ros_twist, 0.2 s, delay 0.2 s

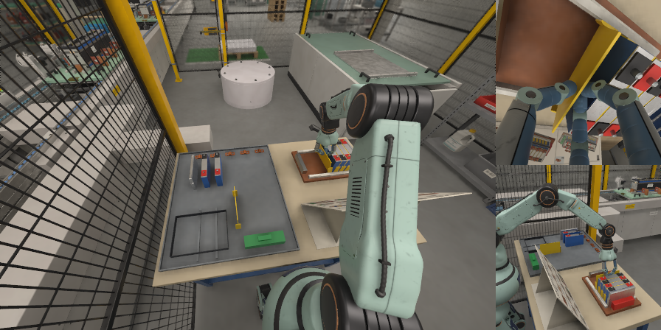R 565 -265 102, 0 -26 -97, -3 -97 26, 4, tips 0 -11 146, 8 6 145, -7 6 146. Base. Camera 44 200 705, 63 -9 -77, -14 -99 0

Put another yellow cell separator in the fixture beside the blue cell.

twist: {linear: {x: 0.000, y: 0.000, z: 0.000}, angular: {x: 0.00, y: 0.00, z: 0.00}}
gripper: {position: 0.019}
thumb: {thumb_x: 0.000, thumb_y: 0.000, thumb_z: 0.000}
index: {index_x: 0.000, index_y: 0.000, index_z: 0.000}
middle: {middle_x: -0.005, middle_y: 0.001, middle_z: 0.002}
cmd_vel: {linear: {x: 0.000, y: 0.000}, angular: {z: 0.00}}
